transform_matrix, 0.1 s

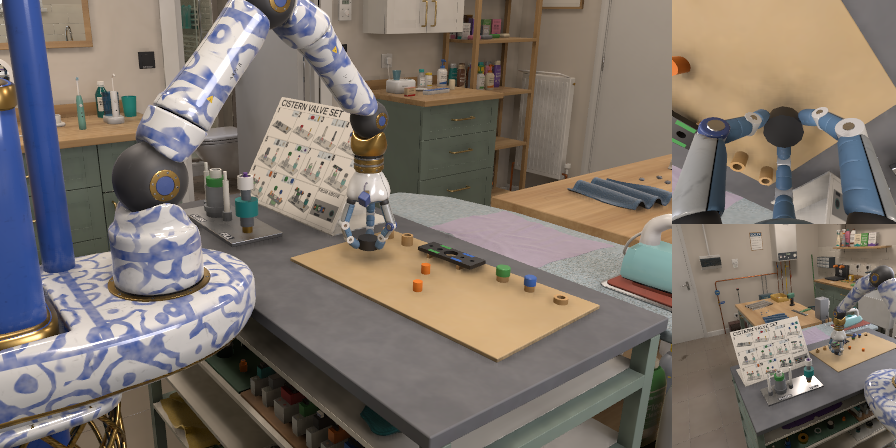R 518 47 48, 1 0 -100, -30 95 0, 37, tips 0 -27 146, 23 14 146, -23 13 146. Base. Camera -250 -947 503, 54 78 -32, 82 -57 0
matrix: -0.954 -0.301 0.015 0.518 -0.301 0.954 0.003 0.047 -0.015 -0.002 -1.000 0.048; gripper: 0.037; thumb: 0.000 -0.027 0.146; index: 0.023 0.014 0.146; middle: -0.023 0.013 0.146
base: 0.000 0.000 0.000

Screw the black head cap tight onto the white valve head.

matrix: -0.887 -0.462 0.014 0.496 -0.462 0.887 0.005 0.091 -0.015 -0.002 -1.000 0.075; gripper: 0.022; thumb: 0.000 -0.011 0.140; index: 0.003 0.002 0.136; middle: -0.003 0.002 0.136
